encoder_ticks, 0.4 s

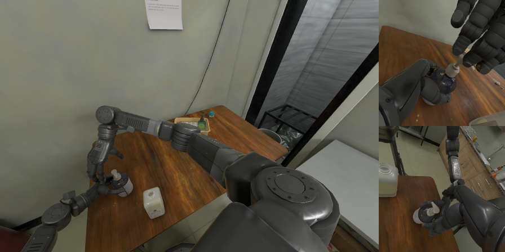R joints 71 13 -59 60 96 -94 -77, 502 -23 200, 0 0 -100, -52 86 0, 96, tips 15 -12 123, 21 105 124, 4 106 125, -13 106 121, -28 104 102. L joints 36 20 -47 67 107 -42 -5, 500 -26 75, -34 -84 -42, -93 37 0, 62, tips 15 -8 124, 21 -84 126, 4 -86 126, -13 -88 122, -28 -82 109. Torso joints 321. Base. Head -42 38. Camera 68 -57 673, 57 -53 -63, -67 -74 2
2854,2191,1380,2729,3135,973,1168,96,15,-12,123,21,105,124,4,106,125,-13,106,121,-28,104,102,2458,2275,1515,2809,3260,1566,1991,62,15,-8,124,21,-84,126,4,-86,126,-13,-88,122,-28,-82,109,321,0,0,2048,1571,2481

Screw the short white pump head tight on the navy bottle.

2850,2180,1375,2706,3132,970,1136,76,15,5,124,21,89,125,4,94,125,-13,94,121,-28,96,107,2458,2274,1515,2808,3260,1566,1991,47,16,-37,120,20,-68,123,4,-76,124,-12,-85,122,-27,-81,109,321,0,0,2048,1571,2481
